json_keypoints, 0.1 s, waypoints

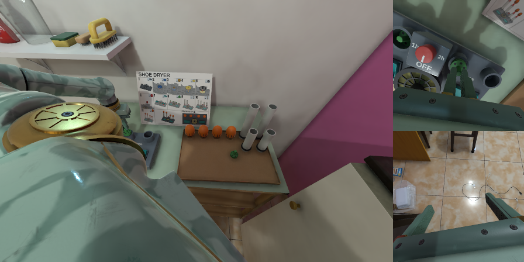R -203 -455 516, -41 -42 -81, -84 51 16, 110. L 133 633 902, 0 0 -100, 86 -51 0, 11. Base. Head 50 49. Camera 110 60 1389, 43 50 -75, 76 -65 0
{"right": {"points": [-153.6, -404.1, 612.8, -148.3, -488.0, 505.3, -258.0, -421.5, 526.6]}, "left": {"points": [132.8, 633.2, 1022.3, 146.2, 625.3, 902.3, 119.9, 640.9, 902.3]}, "base": [0.0, 0.0, 0.000], "head": [0.867, 0.851]}

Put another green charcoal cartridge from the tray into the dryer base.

{"right": {"points": [-153.6, -404.3, 612.5, -148.6, -488.2, 505.0, -258.2, -421.8, 526.6]}, "left": {"points": [133.5, 632.7, 1016.9, 142.6, 627.4, 897.0, 125.1, 637.8, 896.9]}, "base": [0.0, 0.0, 0.001], "head": [0.863, 0.852]}
